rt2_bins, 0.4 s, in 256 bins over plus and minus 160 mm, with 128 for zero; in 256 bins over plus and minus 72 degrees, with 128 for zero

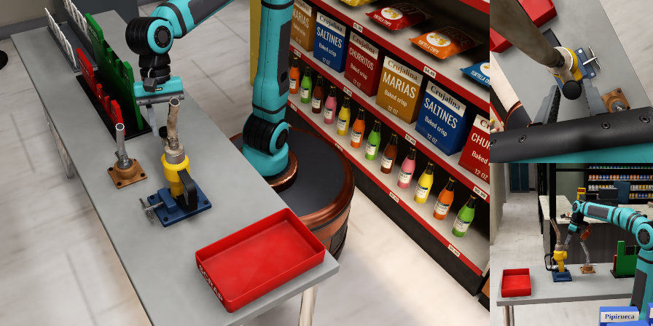R 418 412 1035, -1 34 -94, 100 4 0, 37. Camera 415 1374 1789, -14 -72 -68, -98 20 -1

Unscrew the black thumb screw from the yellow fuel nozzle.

0 128 128 128 128 128 85 218
